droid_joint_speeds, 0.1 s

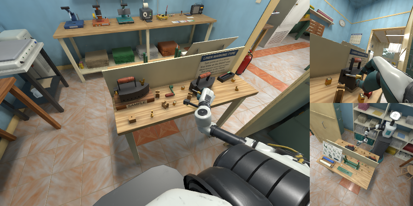R joints -28 53 105 -48 -62 133, 402 -547 109, 67 -42 -61, 20 -69 69, 4, tips 16 33 124, 16 58 125, 7 45 63, -10 43 56, -22 42 51. Torso joints 354. Base. Head -29 47. Camera 75 -44 613, 57 -32 -75, -48 -88 1

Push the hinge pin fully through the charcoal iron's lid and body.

[0.27, -0.21, -0.34, 0.06, 0.05, 0.24, 1.00, 0.000, 0.000, 0.000, 0.000, 0.000, 0.000, 0.000, 0.000, 0.000, 0.000, 0.000, 0.000, 0.000, 0.000, 0.000, 0.000, 0.000, 0.000, 0.00, 0.00, 0.00]
